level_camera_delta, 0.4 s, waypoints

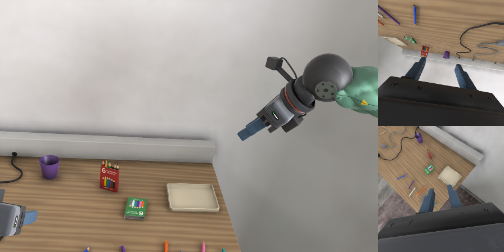R 181 412 814, -51 78 36, 52 -5 85, 32. L -264 544 632, 10 58 81, -99 0 12, 72. Camera 697, 6 46 89, 99 -13 0

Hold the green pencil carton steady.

R392546602500493479500 L614511611471495502500
